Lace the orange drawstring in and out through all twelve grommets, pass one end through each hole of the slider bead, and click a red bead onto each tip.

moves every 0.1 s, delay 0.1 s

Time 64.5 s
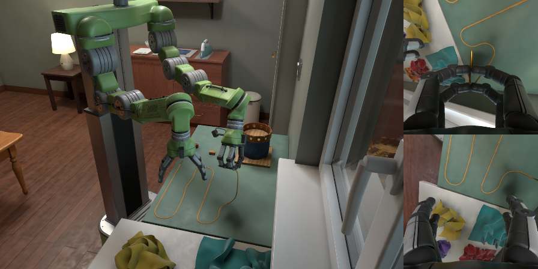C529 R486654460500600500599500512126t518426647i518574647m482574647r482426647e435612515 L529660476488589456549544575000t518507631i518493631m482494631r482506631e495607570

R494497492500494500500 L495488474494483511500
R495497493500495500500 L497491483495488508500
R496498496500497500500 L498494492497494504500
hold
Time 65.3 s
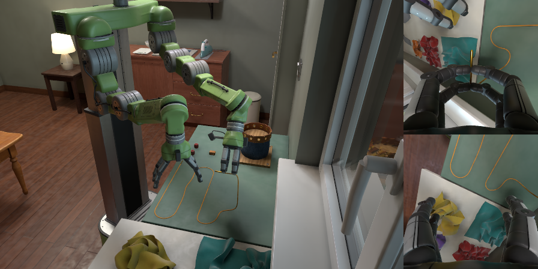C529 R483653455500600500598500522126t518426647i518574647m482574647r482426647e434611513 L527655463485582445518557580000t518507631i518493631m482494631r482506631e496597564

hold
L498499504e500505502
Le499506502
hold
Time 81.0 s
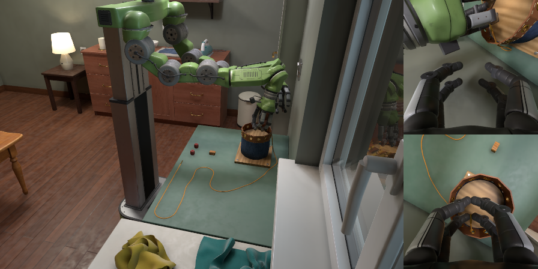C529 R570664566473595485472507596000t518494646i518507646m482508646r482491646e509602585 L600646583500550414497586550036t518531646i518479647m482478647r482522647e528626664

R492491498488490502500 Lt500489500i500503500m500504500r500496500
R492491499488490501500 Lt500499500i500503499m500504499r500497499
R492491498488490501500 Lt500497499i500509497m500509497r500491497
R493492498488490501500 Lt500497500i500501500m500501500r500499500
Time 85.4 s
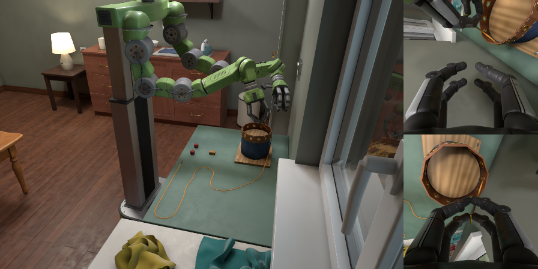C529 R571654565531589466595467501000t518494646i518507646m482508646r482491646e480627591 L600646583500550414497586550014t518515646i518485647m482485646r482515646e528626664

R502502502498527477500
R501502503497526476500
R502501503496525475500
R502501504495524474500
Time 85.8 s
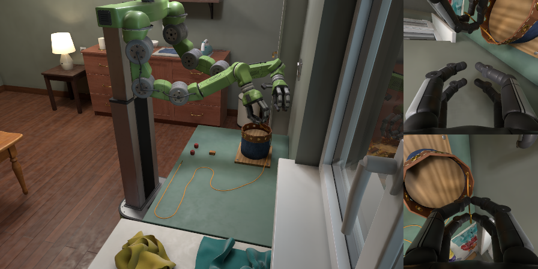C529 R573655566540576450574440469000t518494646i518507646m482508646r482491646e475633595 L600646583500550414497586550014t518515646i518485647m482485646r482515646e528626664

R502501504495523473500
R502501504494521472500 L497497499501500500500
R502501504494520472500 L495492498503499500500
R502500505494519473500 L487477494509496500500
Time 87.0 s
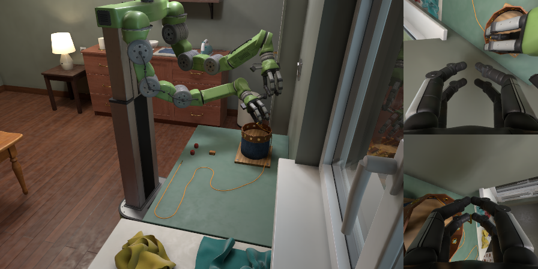C529 R575654568537530412483409462000t518494646i518507646m482508646r482491646e477640605 L586624575517580442488560579014t518515646i518485647m482485647r482515646e521613649

hold
L495498497502499499500
L484491485512495495500
L471485472522489490500
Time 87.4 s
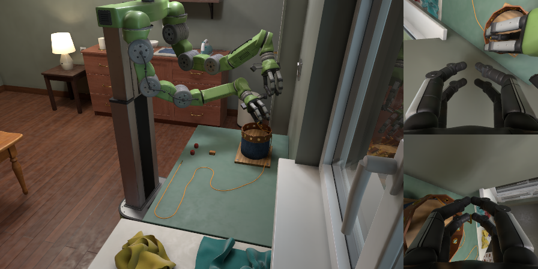C529 R575654569537530412483409462000t518494646i518507646m482508646r482491646e477641605 L586624575517580443488559580014t518515646i518485647m482485647r482515646e520613649

R499499499 L464490465526486487500
L462504465525485485500
L464521469524485485500
L466533474523484485500
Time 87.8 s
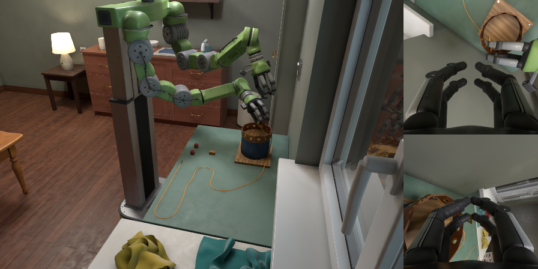C529 R575654568537530412483409462000t518494646i518507646m482508646r482491646e477640605 L576621565534589470482537591014t518515646i518485647m482485647r482515646e510605631

L468545482522483486500
L470551489520483488500
L476553499517485492500
L484548507513488495500
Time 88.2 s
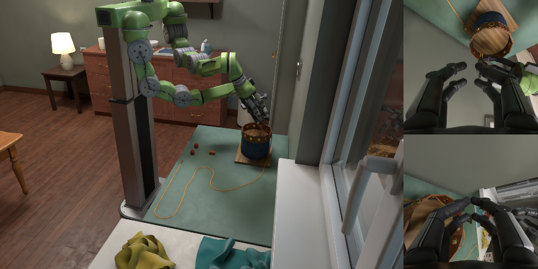C529 R575654568537530412483409462000t518494646i518507646m482508646r482491646e477640605 L562638556554583513463510592014t518515646i518485647m482485647r482515646e497602617

L495537511508493498500
L504522509503497499500
L505510506
hold
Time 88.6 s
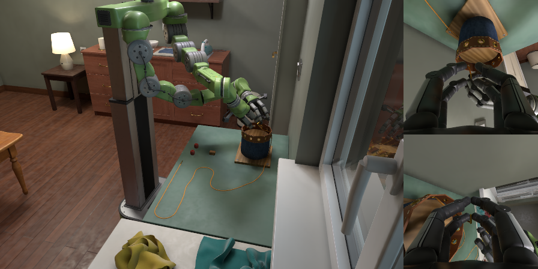C529 R575654568537530412483409461000t518494646i518507646m482508646r482491646e477640605 L559654559555577531452499588014t518515646i518485647m482485647r482515646e496599611

L499500502
L499499502
hold
hold
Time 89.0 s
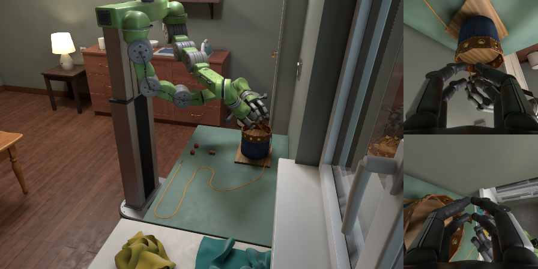C529 R575654568537530412483409462000t518494646i518507646m482508646r482491646e477640605 L560655559555577531452500588014t518515646i518485647m482485647r482515646e496599612

hold
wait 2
R499500502 L498498503
hold
L499499503
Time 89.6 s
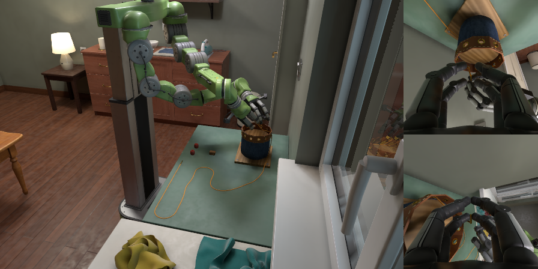C529 R575654568537530412483409462000t518494646i518507646m482508646r482491646e477640605 L560655560555577530452500588014t518515646i518485647m482485647r482515646e496600612

hold
R500499501
L499500502
L501504504501501499500
L504508505502502497500
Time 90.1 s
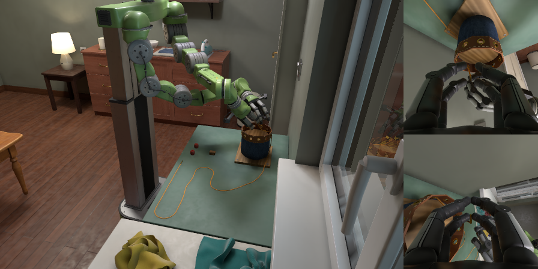C529 R576654568537530412483409462000t518494646i518507646m482508646r482491646e477640605 L560655560555577530452500588014t518515646i518485647m482485647r482515646e496600612

L505509506
L505508505
L505506505500500499500
L504505504
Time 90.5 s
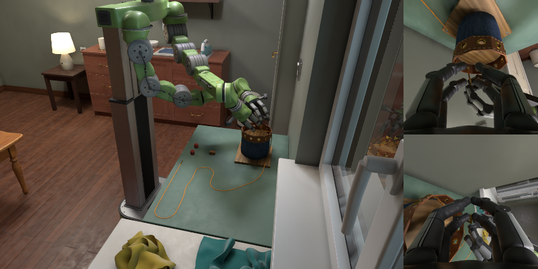C529 R576654568537530412483409462000t518494646i518507646m482508646r482491646e477640605 L562658561558576531454499589014t518515646i518485647m482485647r482515646e496603613

L502504503
L500501502
hold
hold
Lt500496500i500505500m500505500r500496500
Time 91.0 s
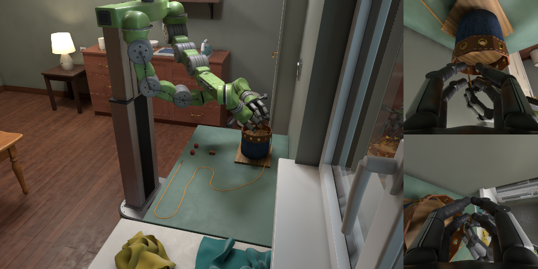C529 R576654568537530412483409462000t518494646i518507646m482508646r482491646e477640605 L564660562558575531454499589014t518515646i518485647m482485647r482515646e497603613

hold
Lt500496500i500505500m500505500r500495500
Lt500496500i500505500m500505500r500495500
Lt500496500i500505500m500505500r500495500
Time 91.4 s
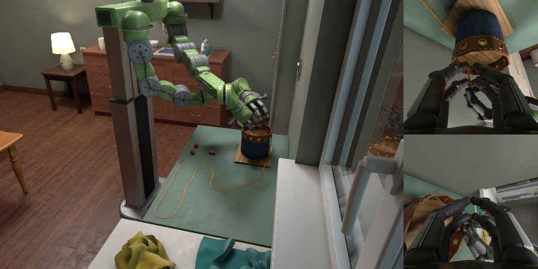C529 R576654568537530412483409462000t518494646i518507646m482508646r482491646e477640605 L564660562558575531454499589006t518511646i518489647m482490647r482512646e497603613

Lt500496500i500505500m500505500r500495500
Lt500496501i500505500m500500499r500500499
Lt500495500i500506500m500500499r500500499
Lt500494500i500507499
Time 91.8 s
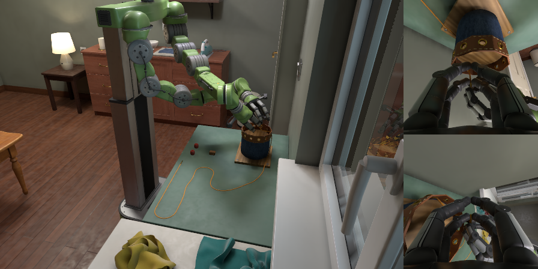C529 R576654568537530412483409462000t518494646i518507646m482508646r482491646e477640605 L564660562558575531454499589000t518507647i518493648m482491647r482510647e497603613

Lt500497498i500505498m500504499r500497499
Lt500493496i500511495m500510497r500491497
Lt500489494i500516491m500515494r500486494
Lt500488494i500517491m500515493r500485493
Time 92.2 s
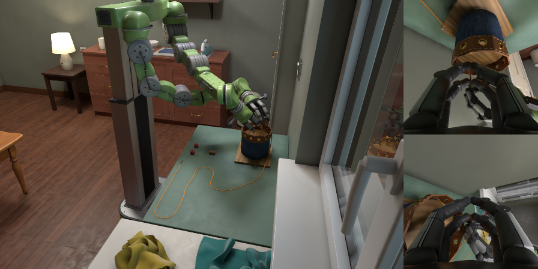C529 R576654568537530412483409462000t518494646i518507646m482508646r482491646e477640605 L564660562558575531454499589000t518506647i518494648m482492647r482509646e497603613

Lt500488495m500515493r500485494
hold
Rt500501500i500498499m500496499r500504499
Rt500497501i500502500m500501500r500500499
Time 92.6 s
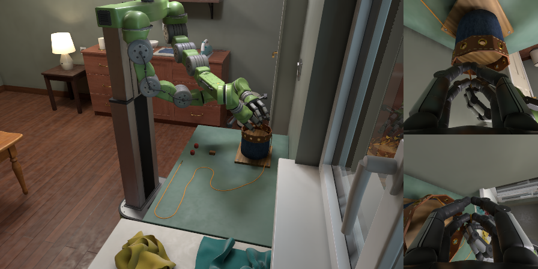C529 R576654568537530412483409462000t518494646i518507646m482508646r482491646e477640605 L564660562558575531454499589000t518505647i518495648m482493647r482509647e497603613

Rt500493500i500506500m500505500r500495500
Rt500492500i500507501m500506500r500494500
Ri500506501m500506500r500494501
Rr500497501
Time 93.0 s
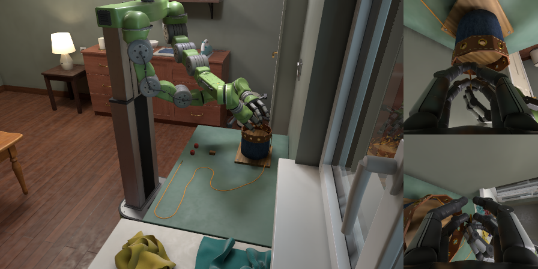C529 R576654568537530412483409462008t518488646i518512646m482512646r482488646e477640605 L564660562558575531454499589000t518505647i518495648m482493647r482508647e497603613

Rm500501500
hold
R499498503
R500497505
R500494512499499499500 L497491503495497504500e503507506
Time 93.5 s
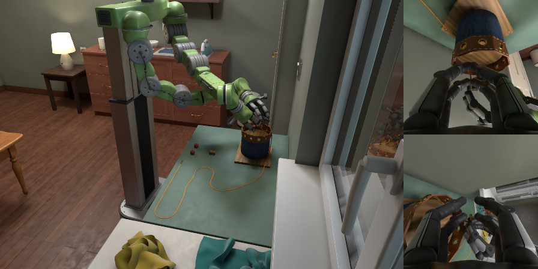C529 R576654569537530412483409462013t518485646i518515647m482515646r482485647e477640605 L564660562558575531454499589000t518505647i518495648m482493647r482508647e497603613

R499491522496496496500 L495476505485493511500
R497489534492492494500 L497466509480491515500
R495490546486487494500 L506467517483494516500
R496496549482483498500 L516478522490499515500
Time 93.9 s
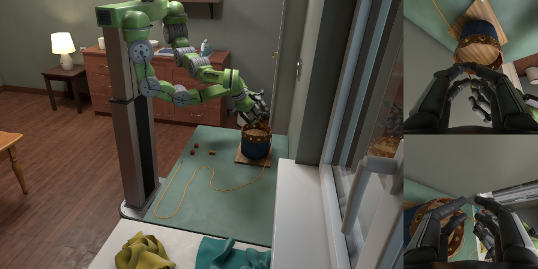C529 R576651579545522413481408467013t518485646i518515647m482515646r482485647e475641608 L562651563544588519446509584000t518505647i518495648m482493647r482508647e499607619

R502508546481480504500 L524494524496503513500
R510521534482481512500 L526510522501505511500
R518534521486484521500 L523524517503505510500
R526541506492490525500 L514532510501504509500
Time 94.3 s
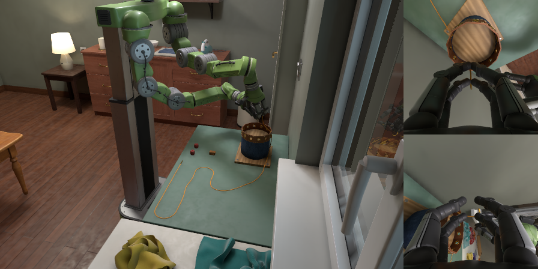C529 R578655596565507425496401487013t518485646i518515647m482515646r482485647e468646610 L571651572529595514448503586000t518505647i518495648m482493647r482508647e508606625

R532541493501496523500 L501535502498501507500
R534532483511504517500 L494532498497499505500
R531514477521512506500 L495526499
R521502477523514499500 L499521501
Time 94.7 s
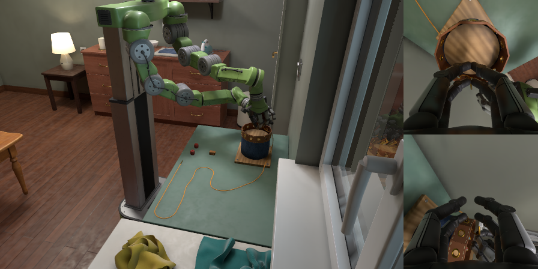C529 R591670592561529427523404482014t518485646i518515647m482515646r482485647e478641612 L572665572520597512449500586000t518505647i518495648m482493647r482508647e513607626

R504503484514508498500 L500519501499500500500
R493507491 L499515501
R493505497501500500500 L498507501
R497500499
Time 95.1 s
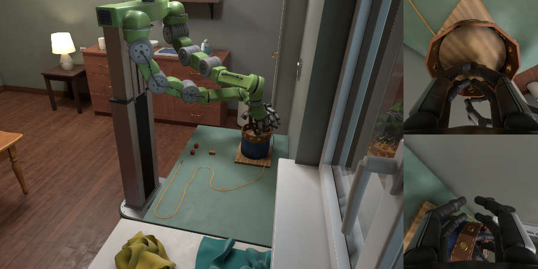C529 R593673586555540426518408464014t518485646i518515647m482515646r482485647e486636611 L573673573519597512449500586000t518505647i518495648m482493647r482508647e513610627

L499500501
hold
R499500500
hold
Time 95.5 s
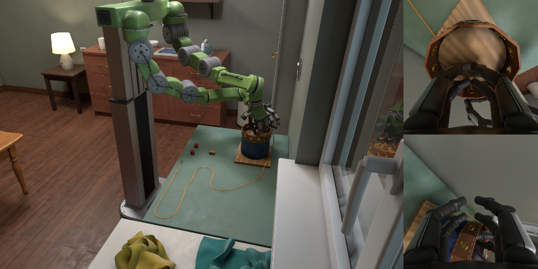C529 R593673586555540426518409464014t518485646i518515647m482515646r482485647e486636610 L573673573520597511449500586000t518505647i518495647m482493647r482508647e513610627

hold
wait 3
L502500503
L505500506
R495500499 L507501507
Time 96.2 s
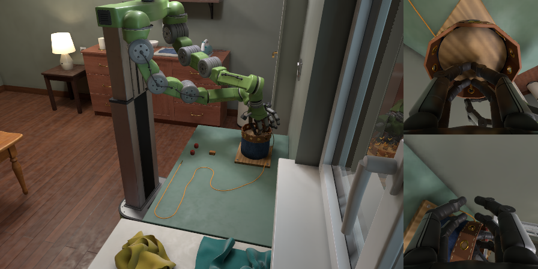C529 R593673586555540426518409464014t518485646i518515647m482515646r482485647e485636610 L573673573519597511449500586000t518505647i518495647m482493647r482508647e513610627

R491501497 L507501507
R489501495 L507502506
R491499495 L506502506
L504502505
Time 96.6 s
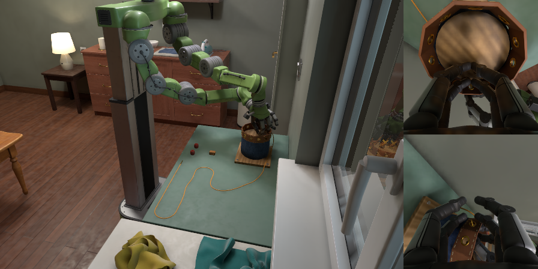C529 R591673585555540426518409464014t518485646i518515647m482515646r482485647e482638609 L576673575519597511449500586000t518505647i518495647m482493647r482508647e515609628

hold
hold
hold
L501502503501500500500
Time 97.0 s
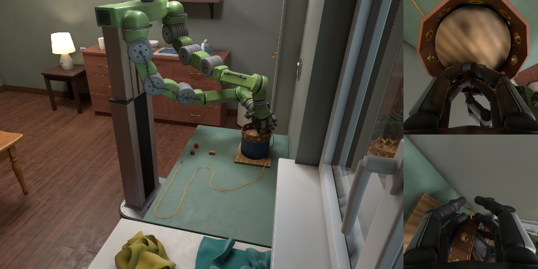C529 R589673584555540426518409464014t518485646i518515647m482515646r482485647e481639609 L577673575519598511449500586000t518505647i518495647m482493647r482508647e515609628

hold
Rt500504500i500495500m500496500r500506500
hold
Rt500504500i500495500m500496500r500506499
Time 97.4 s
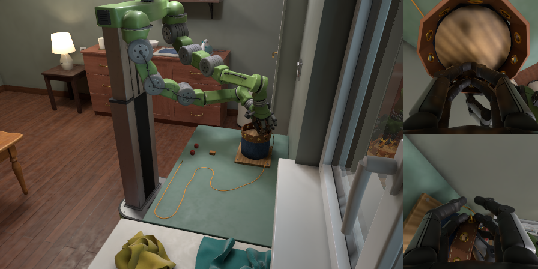C529 R589673584555540426518409464012t518486646i518514647m482514646r482486647e481639609 L577673575519597511450500586000t518505647i518495647m482493647r482508647e516609628

Rt500504500i500495500m500496500r500506499
Rt500504500i500495500m500496500r500506500
Rt500504500i500495500m500495500
Rt500504501m500501500r500499500
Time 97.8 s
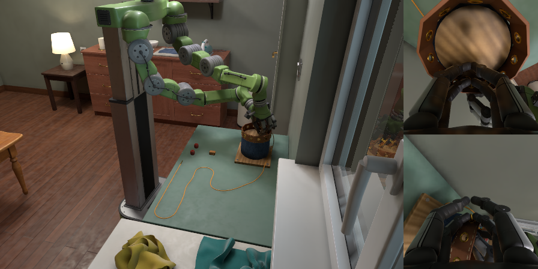C529 R589673584555540426518409464000t518492646i518507647m482510647r482492647e481639609 L577673575519597511450500586000t518505647i518495647m482493647r482508647e516609628

Rt500502499i500495498m500495498r500505497
Rt500505497i500491495m500490495r500511494
Rt500501498i500495497m500494497r500506497
Rm500495498
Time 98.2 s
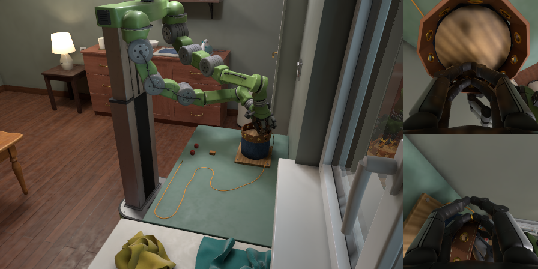C529 R589673584555540426518409464000t518493646i518505646m482509646r482494646e481639609 L577673575519597511450500586000t518505647i518495647m482493647r482508647e516609628

hold
Rr500505498
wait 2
Lt500491495i500514493m500512494r500487494
Lt500498497i500505496m500504497r500495497
Lt500507499i500494499m500495499r500504499
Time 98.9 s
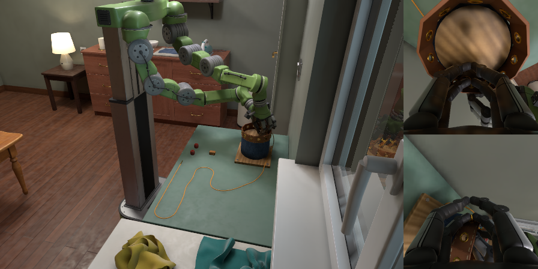C529 R589673584555540426518409464000t518492646i518505646m482509646r482493646e481639609 L577673575519597511450500586000t518505647i518495647m482493647r482508647e516609628

Lt500509500i500490500m500492500r500506500
Lm500490501r500506501
Lt500506501i500493501m500489502r500507501
Lt500505501i500494501m500487503r500507501
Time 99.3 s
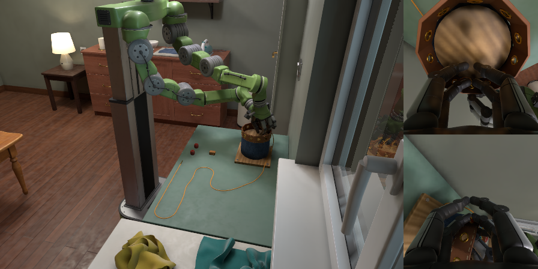C529 R589673584555540426518409464000t518492646i518505646m482506645r482497645e481639609 L577673575520597511450500586008t518512646i518488646m482493644r482511646e515609628

Rm500499499r500500499 Li500494501m500485503r500508501
Rm500500499 Lt500504501m500484503r500508502
Rr500500499 Lm500484503r500508502
L501498502m500484504r500508502
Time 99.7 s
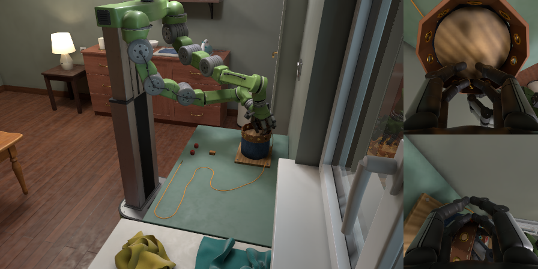C529 R589673584555540426518409464000t518492646i518505646m482508645r482495645e481639609 L577673575520597511450500586014t518515646i518485646m482490644r482513646e515609628

L500493501i500497501m500483504r500508502
L498485500m500484504r500508502
R499499501m500501500 L497476499t500497499i500504499m500499500r500498499
Rr500499500 L494465499497500501500t500493497i500510496m500510496r500489496
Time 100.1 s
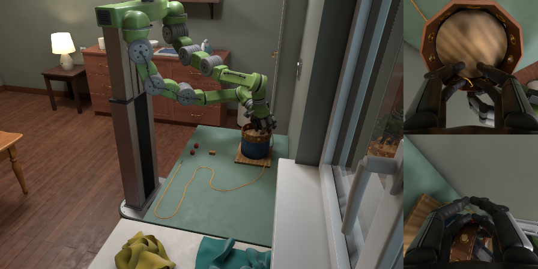C529 R589673584555540426518409464000t518492646i518505646m482507645r482495644e482639609 L576670575520597512449500586019t518517647i518482647m482479648r482519647e515609628

L487458500495502503500t500490496i500515494m500521493r500483494
L485449503489505503500t500501501i500499501m500501500r500500501e495504516
Rr500501500 L486443510482511502500m500495503
Rt500501501i500499501m500504502r500495502 L493445522477515501500
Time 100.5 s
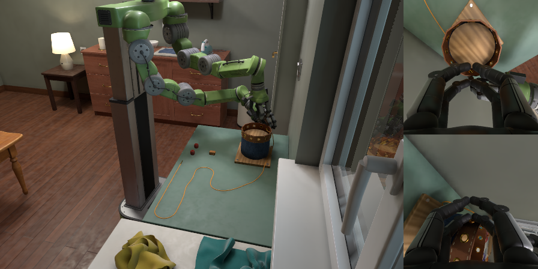C529 R589673584555540426518409464000t518492646i518505646m482509645r482494645e481639609 L573655574517598503452506588001t518510644i518493643m482492644r482507644e513608631

Rt500503501m500502502r500498502 L502451535475517499500m500497501
Rt500504500m500500501r500499501 L511463545477517496500
Ri500498499m500497500r500502500 L517474551480515494500r500501500
Rm500496500r500503500 L520486555482514494500
